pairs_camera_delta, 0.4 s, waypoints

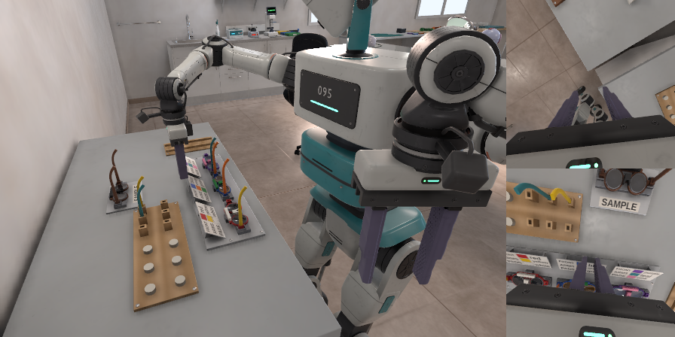R -216 13 935, 3 88 48, -32 -45 83, 18. L 184 134 396, 3 88 48, -100 0 6, 60. Base. Camera 534, -3 -88 -48

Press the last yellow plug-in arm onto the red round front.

R: position x=-60 y=+62 z=-74 rotation rx=-0.5 ry=-1.0 rz=+0.8 grip=+9 | L: position x=+0 y=+0 z=+0 rotation rx=+0.1 ry=+0.0 rz=+0.0 | base forward=+0 left=+0 turn_left=+0.0
